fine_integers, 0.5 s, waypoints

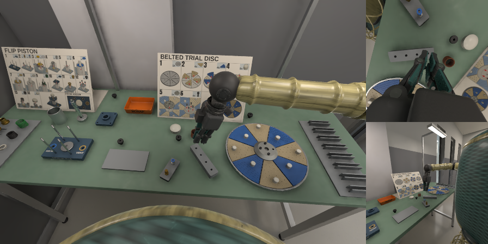R 523 72 98, -9 21 -97, 92 40 0, 8. Base. Head 17 47. Camera 127 23 602, 66 20 -73, 29 -96 0
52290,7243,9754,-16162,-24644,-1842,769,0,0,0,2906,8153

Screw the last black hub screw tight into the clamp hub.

54980,-6155,10017,-7124,-28331,-792,3,-3,1,2,2752,8129
